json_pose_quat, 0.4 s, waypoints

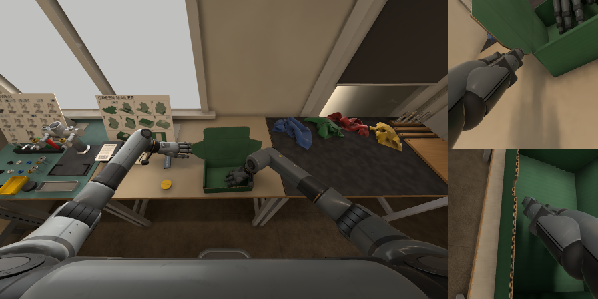R 456 -103 831, -15 -33 -93, 43 83 -37, 29, tips 58 103 74, 33 144 96, 6 152 102, -22 144 97. L 582 245 878, 5 -16 -99, -35 92 -17, 28, tips 58 -103 74, 33 -143 96, 6 -153 101, -22 -144 97. Base. Head 0 52. Camera 125 0 1547, 61 0 -79, 0 -100 0
{"right": {"position": [0.456, -0.103, 0.831], "rotation": [0.037, -0.230, -0.955, 0.183], "gripper": 0.029, "thumb": [0.058, 0.103, 0.074], "index": [0.033, 0.144, 0.096], "middle": [0.006, 0.152, 0.102], "ring": [-0.022, 0.144, 0.097]}, "left": {"position": [0.582, 0.245, 0.878], "rotation": [0.009, -0.182, 0.980, -0.084], "gripper": 0.028, "thumb": [0.058, -0.103, 0.074], "index": [0.033, -0.143, 0.096], "middle": [0.006, -0.153, 0.101], "ring": [-0.022, -0.144, 0.097]}, "base": [0.000, 0.000, 0.000], "head": [-0.001, 0.908]}

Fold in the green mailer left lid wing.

{"right": {"position": [0.454, -0.106, 0.826], "rotation": [0.045, -0.230, -0.951, 0.204], "gripper": 0.027, "thumb": [0.059, 0.103, 0.074], "index": [0.033, 0.145, 0.095], "middle": [0.006, 0.149, 0.105]}, "left": {"position": [0.536, 0.222, 0.878], "rotation": [0.014, -0.169, 0.982, -0.083], "index": [0.033, -0.142, 0.097]}, "head": [-0.002, 0.908]}
